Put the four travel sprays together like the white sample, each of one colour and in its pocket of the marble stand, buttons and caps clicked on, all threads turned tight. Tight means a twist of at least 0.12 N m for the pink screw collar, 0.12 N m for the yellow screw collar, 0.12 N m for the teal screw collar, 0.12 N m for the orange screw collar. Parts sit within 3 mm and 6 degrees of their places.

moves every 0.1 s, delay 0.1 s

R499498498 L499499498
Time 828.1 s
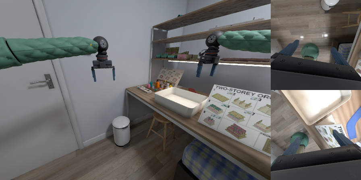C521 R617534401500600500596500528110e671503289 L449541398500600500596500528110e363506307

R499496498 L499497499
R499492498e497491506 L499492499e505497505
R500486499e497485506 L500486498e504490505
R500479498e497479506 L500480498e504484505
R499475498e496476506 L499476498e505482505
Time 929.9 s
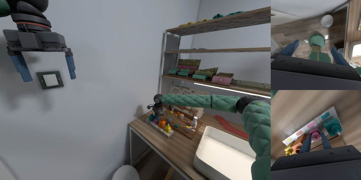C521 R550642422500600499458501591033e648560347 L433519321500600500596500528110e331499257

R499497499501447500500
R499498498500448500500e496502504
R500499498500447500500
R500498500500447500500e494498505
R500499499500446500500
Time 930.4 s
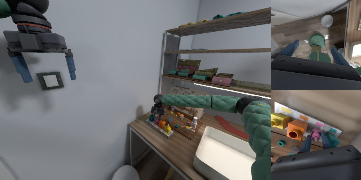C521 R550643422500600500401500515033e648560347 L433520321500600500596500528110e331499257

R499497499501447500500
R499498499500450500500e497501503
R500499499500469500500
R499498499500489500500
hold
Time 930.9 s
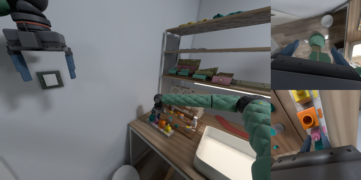C521 R550642422500600500418500442033e648559347 L433519321500600500596500528110e331499257

hold
R500498499500500500486
hold
hold
hold
R499498499500504500500
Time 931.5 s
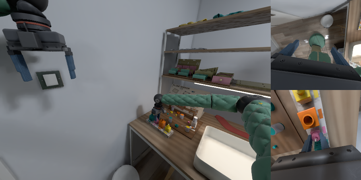C521 R550641422500600500419500442026e648559347 L433519321500600500596500528110e331499257

R499498499500522500492
R499498499500542500500e494501505
R500498499501551500500
R500498499501552500500e495501505
R500498499500554500500
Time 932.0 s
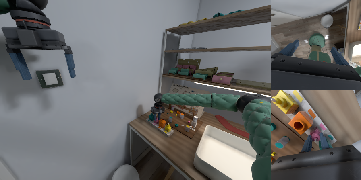C521 R550640422500600500401500489026e648558347 L433518321500600500596500528110e331499257

R500499499500554500500e493500506
R500500499500552499500
R499498499500552499500
R499499499500554500500e494500505
R500499499501555500500
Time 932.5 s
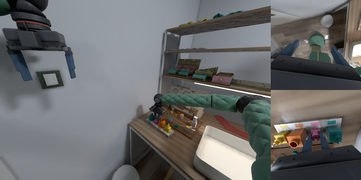C521 R550641422500600499435501576026e648559347 L433519321500600500596500528110e331499257

R500498499501553499500
R500498499500554499500e496500504
R500498499500553500500
R500499499500554500500e496500504
R500499499500554500500
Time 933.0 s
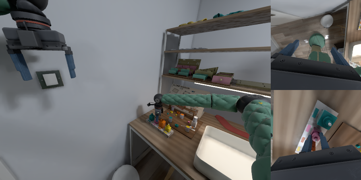C521 R550641422500600500527501596026e648559347 L433519321500600500596500528110e331499257

R500498499500554500500e494499505
R500499499500552499500
R499498499500553499500
R499498499500553500500e496502504
R500499498500554500500 Le500503505
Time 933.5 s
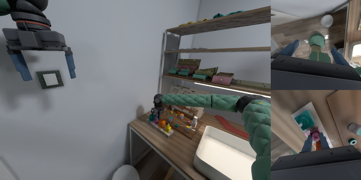C521 R550642422500600499595500531026e648559347 L433519321500600500596500528110e331499257

R500498498500554500500e494500505
R500499498500554499500
R499498499500554499500
R500499499500553500500e494499505
R500499499500553500500
